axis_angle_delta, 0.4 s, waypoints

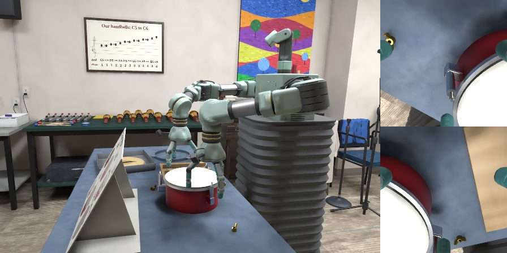R 541 115 120, 0 0 -100, -74 -68 0, 118, tips 0 -68 147, 58 33 147, -57 33 147. L 481 396 120, 0 0 -100, 95 -30 0, 121, tips 0 68 147, 58 -34 147, -62 -30 146. Base. Camera 699 1182 462, -18 -97 -18, -98 18 2

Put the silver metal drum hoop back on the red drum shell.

right position: 0.7 -14.0 3.4; rotation: 0.00 -0.03 1.00 5.1; gripper: 11.9; thumb: 0.0 0.0 0.0; index: 0.1 0.0 -0.1; middle: -0.1 0.1 -0.1
left position: -2.0 -14.6 3.4; rotation: 0.23 0.10 0.97 5.4; gripper: 12.1; thumb: 0.0 0.0 0.0; index: 0.0 0.0 0.0; middle: 0.3 -0.3 0.1
base: 0.0 0.0 0.0
